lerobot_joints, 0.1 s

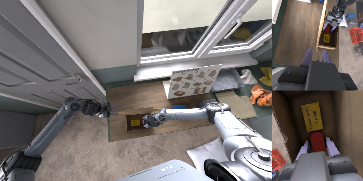R joints 27 38 -90 95 -28 -40 36, 255 -109 31, 10 22 -97, 98 -21 5, 56. L joints 36 41 -58 100 -68 -8 27, 375 88 229, -13 -56 -82, -98 20 1, 36. Torso joints 707. Base. Head -17 69. Camera 214 -16 964, 35 -10 -93, -29 -96 0
{"right_j1.pos": 27.0, "right_j2.pos": 38.4, "right_j3.pos": -90.1, "right_j4.pos": 95.3, "right_j5.pos": -27.6, "right_j6.pos": -40.2, "right_j7.pos": 36.0, "right_grip.pos": 60, "left_j1.pos": 35.5, "left_j2.pos": 41.2, "left_j3.pos": -58.0, "left_j4.pos": 100.2, "left_j5.pos": -68.5, "left_j6.pos": -8.2, "left_j7.pos": 27.3, "left_grip.pos": 38, "t1.pos": 706.8, "forward.pos": 0.0, "left.pos": 0.0, "turn_left.pos": 0.0, "pan.pos": -16.6, "tilt.pos": 68.8}

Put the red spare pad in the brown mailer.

{"right_j1.pos": 28.4, "right_j2.pos": 40.4, "right_j3.pos": -89.8, "right_j4.pos": 100.5, "right_j5.pos": -30.9, "right_j6.pos": -42.3, "right_j7.pos": 39.5, "right_grip.pos": 60, "left_j1.pos": 35.6, "left_j2.pos": 41.1, "left_j3.pos": -58.0, "left_j4.pos": 100.3, "left_j5.pos": -68.6, "left_j6.pos": -8.2, "left_j7.pos": 27.5, "left_grip.pos": 38, "t1.pos": 705.5, "forward.pos": 0.0, "left.pos": 0.0, "turn_left.pos": 0.0, "pan.pos": -16.6, "tilt.pos": 68.8}
